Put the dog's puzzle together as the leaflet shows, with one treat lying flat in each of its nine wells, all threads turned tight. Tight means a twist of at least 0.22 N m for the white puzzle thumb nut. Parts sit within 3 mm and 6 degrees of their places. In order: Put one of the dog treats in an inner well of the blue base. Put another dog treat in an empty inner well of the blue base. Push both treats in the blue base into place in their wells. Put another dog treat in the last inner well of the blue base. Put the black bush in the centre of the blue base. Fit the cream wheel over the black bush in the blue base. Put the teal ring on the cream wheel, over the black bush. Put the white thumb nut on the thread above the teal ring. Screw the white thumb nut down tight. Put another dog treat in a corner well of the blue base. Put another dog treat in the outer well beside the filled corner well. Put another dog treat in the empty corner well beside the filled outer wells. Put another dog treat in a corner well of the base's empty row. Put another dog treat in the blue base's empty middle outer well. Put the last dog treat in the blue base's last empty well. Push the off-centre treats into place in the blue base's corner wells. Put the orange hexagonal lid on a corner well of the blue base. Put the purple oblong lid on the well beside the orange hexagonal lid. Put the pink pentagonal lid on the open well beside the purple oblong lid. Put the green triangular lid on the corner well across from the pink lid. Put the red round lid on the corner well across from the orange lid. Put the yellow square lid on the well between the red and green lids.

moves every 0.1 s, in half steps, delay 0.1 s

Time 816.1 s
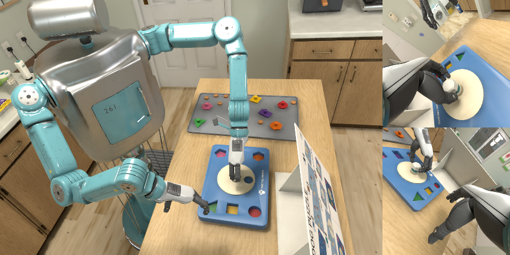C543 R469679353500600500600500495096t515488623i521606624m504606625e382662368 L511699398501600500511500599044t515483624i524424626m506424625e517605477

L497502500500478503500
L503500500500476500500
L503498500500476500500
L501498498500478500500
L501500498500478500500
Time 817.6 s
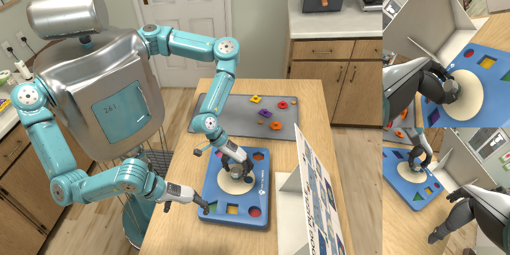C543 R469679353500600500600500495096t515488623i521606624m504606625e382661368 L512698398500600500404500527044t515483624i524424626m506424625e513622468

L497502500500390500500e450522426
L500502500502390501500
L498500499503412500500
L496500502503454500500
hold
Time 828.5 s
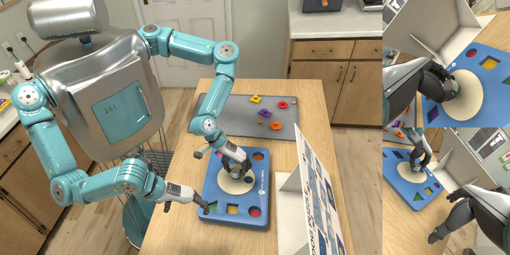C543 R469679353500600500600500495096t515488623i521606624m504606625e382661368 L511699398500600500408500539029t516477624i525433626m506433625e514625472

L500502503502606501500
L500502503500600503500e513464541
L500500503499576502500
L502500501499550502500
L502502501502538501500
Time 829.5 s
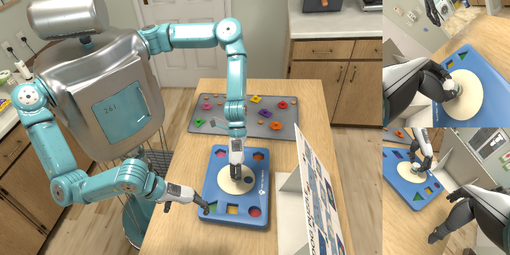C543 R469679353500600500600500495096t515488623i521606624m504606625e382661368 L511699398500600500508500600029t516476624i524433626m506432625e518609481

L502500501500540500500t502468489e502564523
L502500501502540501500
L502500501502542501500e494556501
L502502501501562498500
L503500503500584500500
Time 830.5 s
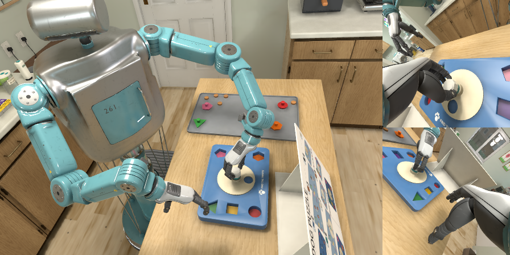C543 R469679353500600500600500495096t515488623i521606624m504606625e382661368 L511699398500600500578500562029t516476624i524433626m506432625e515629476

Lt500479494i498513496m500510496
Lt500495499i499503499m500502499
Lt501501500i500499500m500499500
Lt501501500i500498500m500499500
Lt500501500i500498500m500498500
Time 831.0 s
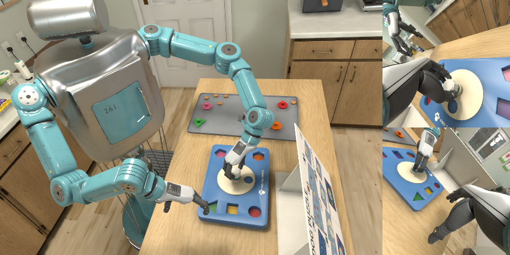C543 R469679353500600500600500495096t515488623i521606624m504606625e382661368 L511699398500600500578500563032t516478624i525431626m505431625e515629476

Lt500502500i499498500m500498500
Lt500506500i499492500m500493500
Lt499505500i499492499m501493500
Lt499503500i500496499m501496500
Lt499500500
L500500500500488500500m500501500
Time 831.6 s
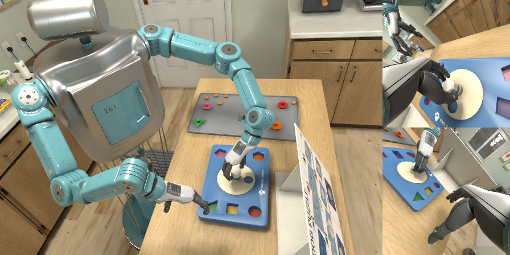C543 R469679353500600500600500495096t515488623i521606624m504606625e382661368 L511699398500600500578500563045t515483624i524423625m506423625e515629476

L502500501500450500500t500499500i500501500
L502500501501418498500e522466559
L499500502498424499500
L498498499497442500500e511458522
L498500499499450502500
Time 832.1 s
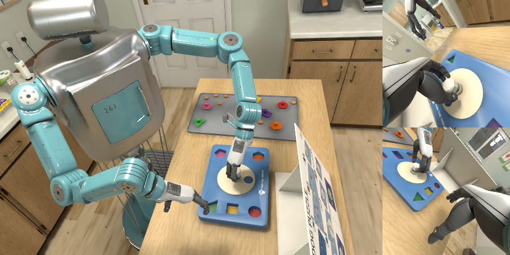C543 R469679353500600500600500495096t515488623i521606624m504606625e382661368 L511699399501600500538499592043t515482624i524424625m506424625e518624485

L498500499500452500500
L499500502500454500500e500454487
L499500502500454503500
L498500499500454503500
L500502500500454500500
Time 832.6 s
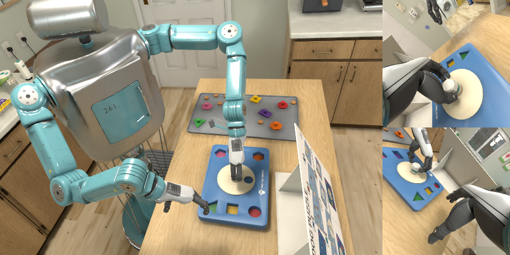C543 R469679353500600500600500495096t515488623i521606624m504606625e382661368 L511699399500600501497499600043t515482624i524424625m506424625e519614484

L501498498498454499500
L501498498500436500500e497530495
L501500498500410500500
L503500497498396499500e485534452
L501500498500390497500
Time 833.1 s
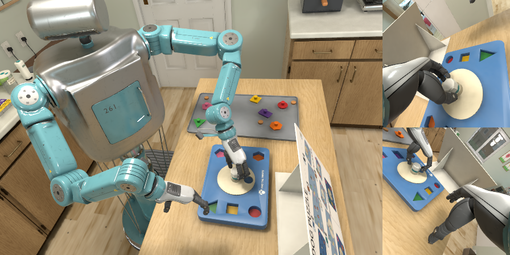C543 R469679353500600500600500495096t515488623i521606624m504606625e382661368 L511699398499600500439499579043t515482624i524424625m506424625e518622484

L500498497501390498500
L498500499501390498500e462528417
L499502502501392498500
L499502502501392498500
L499502502502390501500e446526427
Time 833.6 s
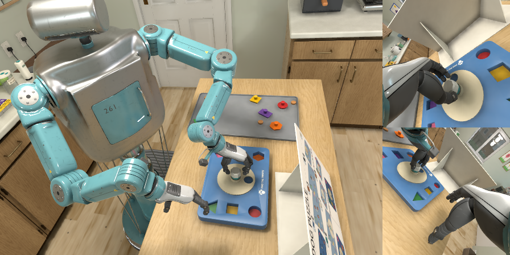C543 R469679353500600500600500495096t515488623i521606624m504606625e382661368 L512699398500600499400500492043t515482624i524424625m506424625e510630465

L497500500502392501500
L497500500502424501500
L497502500502466501500
hold
hold
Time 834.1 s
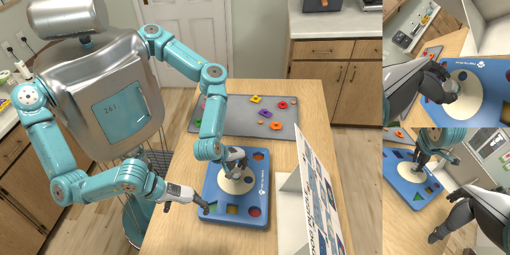C543 R469679353500600500600500495096t515488623i521606624m504606625e382661368 L511699398499600500426500432043t515482624i524424625m506424625e499635451

hold
Lt500496500i500504500m500504500
Lt500495500i500505500m500505500
Lm500505500
Lt500496500i500504500m500505500
Lt500501500i500504500m500505500
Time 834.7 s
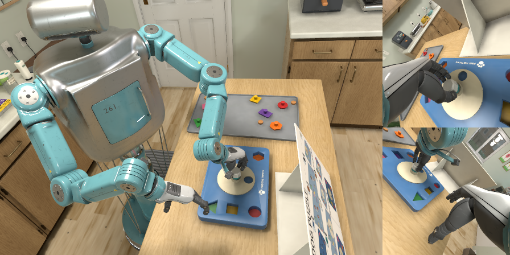C543 R469679353500600500600500495096t515488623i521606624m504606625e382661368 L511699398499600500426500433035t515479624i524429625m506429625e499635451

Li500504500m500502500
Lt500492499i499503500m500503499
Lt502478495i499507498m500508497
Lt503467489i498512496m500513494
Lt503467489i498514496m499515494
L502500501501514498500t503468489i498516496m499516494
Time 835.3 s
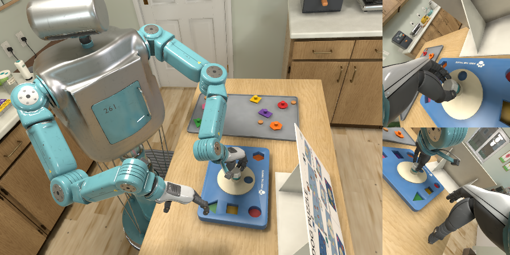C543 R469679353500600500600500495096t515488623i521606624m504606625e382661368 L511699398499600500426500433030t515476624i524431625m506431625e499635451

L503498500498552499500
L502500501500590500500e550476553
L502500501500606500500
L502500501500608500500
L500500500500608500500e548468578
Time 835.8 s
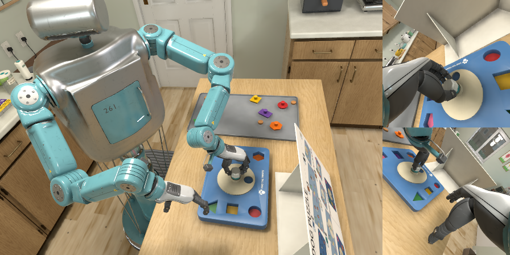C543 R469679353500600500600500495096t515488623i521606624m504606625e382661368 L511699398500600500400500492029t515476624i524432625m505432625e507631460

L502500501500610500500
L502500501502610501500
L502500501502610501500e529470575
L502500501499610502500
L500500503499602502500e514460540
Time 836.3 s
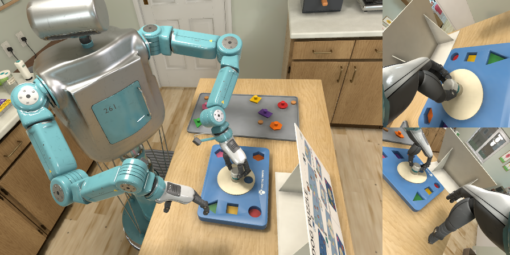C543 R469679353500600500600500495096t515488623i521606624m504606625e382661368 L511699398500600501439499579029t516476624i524432625m505432625e517624480

L502500501499578502500
L500500500499556502500
L499500502500546500500
L499502502502544501500t501469489i497515495
L502500501502542501500t500476493i498512497m501512496
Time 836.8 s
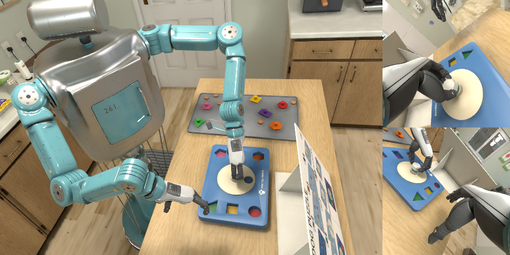C543 R469679353500600500600500495096t515488623i521606624m504606625e382661368 L511699398500600500497500600029t516476624i524432625m505432625e519615485

L503500500500542500500t501473491i498513496m501513495
L503500500498542499500t501470489i498515495m500515494e501546514
L502500501500544500500t502468488i497516495
L500500500500544500500t501471490i498514496m500514495e495558506
L501500498500552500500t501469489i498516495m500515494e489560494
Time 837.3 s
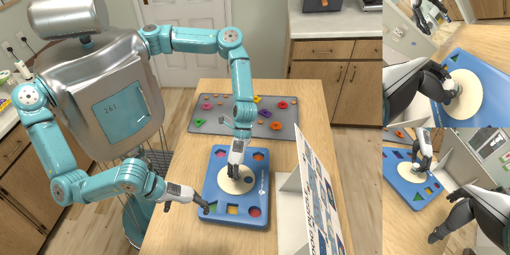C543 R469679353500600500600500495096t515488623i521606624m504606625e382661368 L511699398500600500535500594029t516475624i524431625m505432625e519619484

L502500501500576500500i498516495
L502500501500584500500
L500500500497554500500m500516494
L500500500498520499500
Lm500515494
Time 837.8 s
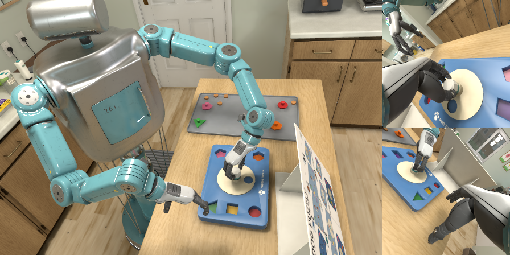C543 R469679353500600500600500495096t515488623i521606624m504606625e382661368 L511699398499600499577501563029t515475624i525432625m506432625e515631477

Lt501477493i498512497m500512496
Lt500480494i498510497m500510496
Lt500491498i499505499m500505499
Lt500499500i500499500m499500500
Lt500501500m500499500
Lt500501500i500499500m500498500
Lt500501500i500498500m501498500
L500500500t500503500i500496500m500496500
Lt500506500i499493500m500494500
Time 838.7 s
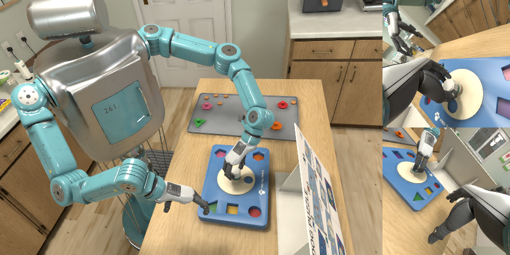C543 R469679353500600500600500495096t515488623i521606624m504606625e382661368 L511699398500600500578500563034t516478624i525429626m506429626e515630476

Lt500504500i499496500m500496500
hold
L500500500500498500500
L500500500500470500500i500501500
L502502501501430498500
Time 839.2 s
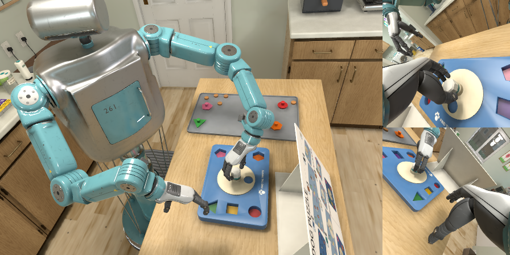C543 R469679353500600500600500495096t515488623i521606624m504606625e382661368 L511699398500600500578500563044t515483624i524424626m506424626e515630476

L500500500500420500500e521462550
L497498500499436502500e515448525
L498498499499450502500e509442505
L500500500500454500500e505440491
L500500500500456500500t500499500e499432476
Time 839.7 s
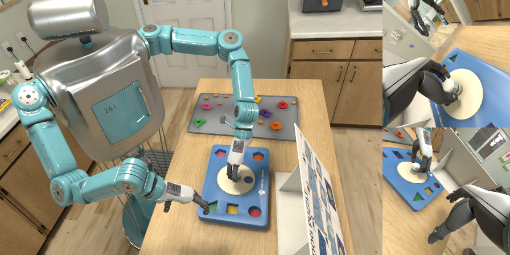C543 R469679353500600500600500495096t515488623i521606624m504606625e382661368 L511699398500600500531500595044t515483624i524424626m506424626e519620485

L500500500500458500500
L498498499499462502500
L497500500499462502500
L500500500500462500500
L503500500500462500500
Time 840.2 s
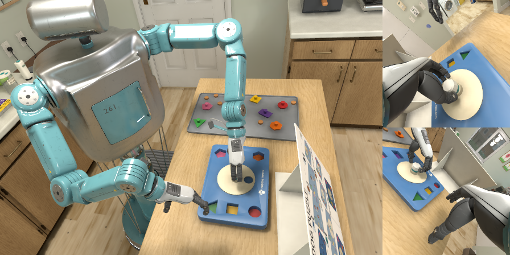C543 R469679353500600500600500495096t515488623i521606624m504606625e382661368 L511699398500600500495500600043t516482624i524424626m506424626e519611482

L501500498500458500500e501524506
L500500500500434500500
L500500500500408500500e492534475
L501500498500394500500
L500500497500392497500
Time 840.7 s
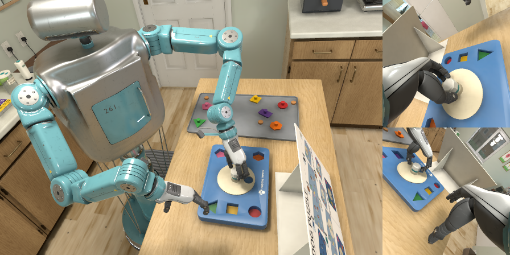C543 R469679353500600500600500495096t515488623i521606624m504606625e382661368 L511699399499600500444499583043t516482624i524424626m506424626e518619482

L498500499501392498500e468528422
L500500500500392500500
L500502500501392498500
L499502502503392500500e451528424
L497502500502392501500
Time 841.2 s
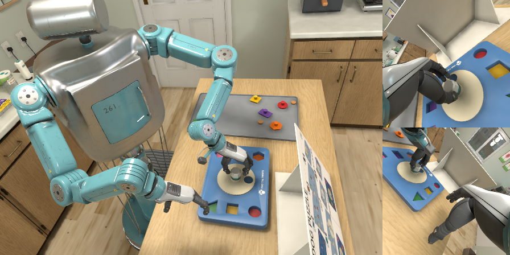C543 R469679353500600500600500495096t515488623i521606624m504606625e382661368 L512699398500600499400500499043t516482624i524424626m506424626e510628464

L497500500502400501500
L497502500503438500500
L499500502501476498500
L499500502500496500500
hold
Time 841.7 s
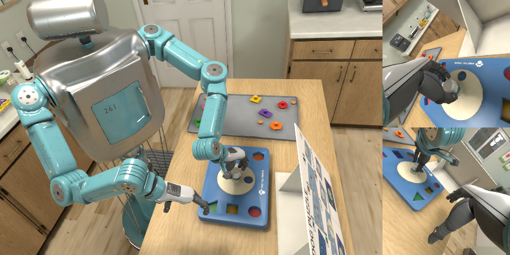C543 R469679353500600500600500495096t515488623i521606624m504606625e382661368 L511699398500600500423500436043t516482624i524424626m506424626e500633451

hold
Lt500495500i500505500m500506500
hold
Lt500495500i500506500m500506500
Lt500495500i500506500m500506500
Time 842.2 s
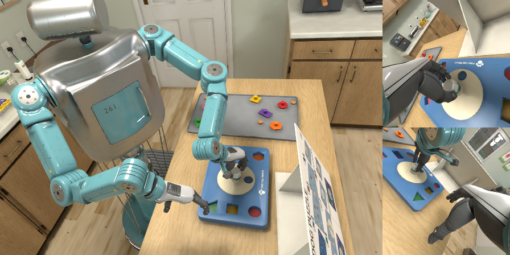C543 R469679353500600500600500495096t515488623i521606624m504606625e382661368 L511699398500600500423500436035t516479625i524429626m506429626e500633451

Lt500501500i500506500m500506500
Lt500494498i499503499m500504498
Lt501481495i498508497m500508496
Lt503468490i498513496m499513494
L501500498500524500500t503467489i498515496m499514494
L501500498500566500500i498516496m499515494e535480536
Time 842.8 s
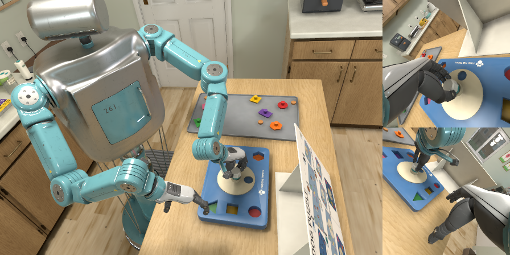C543 R469679353500600500600500495096t515488623i521606624m504606625e382661368 L511699398500600500422500437030t515476624i524431625m506432625e500633451

L503500500498596499500i498516495m500516494
L502500501500606500500
L502500501500606500500e548466570
L500500500500608500500
L500500500500608500500
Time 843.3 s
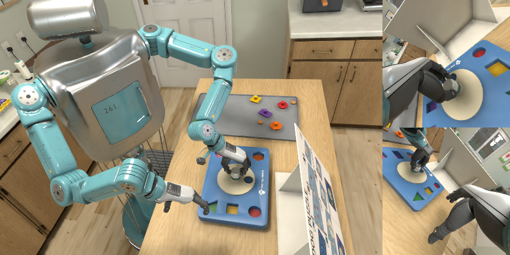C543 R469679353500600500600500495096t515488623i521606624m504606625e382661368 L511699398500600500402500520029t516476624i524432625m506433625e511627465

L500500500499608502500e532470578
L500500500500608503500
L500500500502608501500
L499500502500594500500e510462529
L500500503497566500500
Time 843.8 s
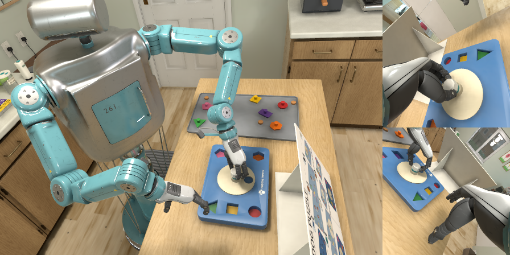C543 R469679353500600500600500495096t515488623i521606624m504606625e382661368 L511699398500600501462499592029t516476624i524432625m506432625e518619483

L500500500499544502500
L499500502500536503500
L499500502502536501500
L502500501500536500500e495478483
L502500501500536500500
